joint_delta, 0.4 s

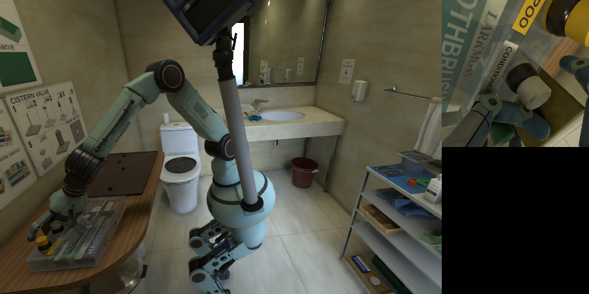R joints -37 21 102 -56 32 82, 516 282 40, 56 -2 -83, 83 -4 56, 91, tips 0 27 99, 58 33 147, -58 33 147. Torso joints 156. Base. Camera 72 838 516, -11 -90 -41, -99 13 -2

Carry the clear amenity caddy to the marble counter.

R500500499504501497475t500500500i482491501m518490501 B500500500
